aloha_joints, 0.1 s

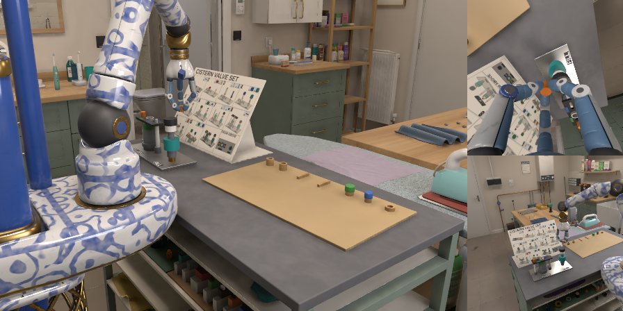R joints -23 21 23 96 -9 64 -77, 408 296 199, 1 0 -100, -58 82 0, 10, tips 0 -11 145, 11 7 145, -13 7 146. Torso joints 584. Base. Camera -250 -947 503, 54 78 -32, 82 -57 0
[-0.395, 0.369, 0.398, 1.677, -0.162, 1.120, -1.346, 0.07, 0.000, -0.011, 0.145, 0.011, 0.007, 0.145, -0.013, 0.007, 0.146, 0.584, 0.000, 0.000, 0.000]

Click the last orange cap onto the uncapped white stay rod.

[-0.515, 0.461, 0.427, 1.507, -0.195, 1.201, -1.250, 0.08, 0.000, 0.008, 0.134, -0.015, -0.006, 0.126, 0.014, -0.008, 0.125, 0.584, 0.000, 0.000, 0.000]
